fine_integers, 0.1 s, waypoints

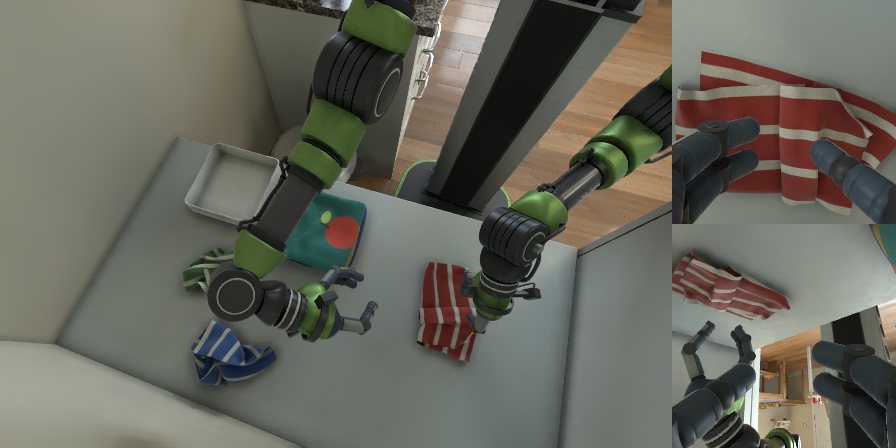R 594 -148 192, -60 43 -67, -54 -84 -6, 36, tips 0 -27 145, 12 26 147, -12 26 147. L 498 59 71, 0 0 -100, 94 34 0, 32, tips 0 25 145, 12 -24 147, -12 -24 147. Base. Camera 709 -109 831, -32 -20 -93, -43 90 -5
59413,-14758,19225,-25461,7198,10960,3638,0,-2718,14539,1152,2635,14677,-1151,2625,14668,49774,5936,7121,18001,25693,-28,3214,0,2541,14537,1152,-2404,14664,-1151,-2361,14691,0,0,0

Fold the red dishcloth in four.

59412,-14718,19178,-25458,7197,10963,3720,0,-2788,14579,1151,2670,14691,-1152,2662,14682,55904,7855,6111,11061,29267,481,3281,0,2641,14603,1151,-2477,14669,-1152,-2276,14662,21,0,0
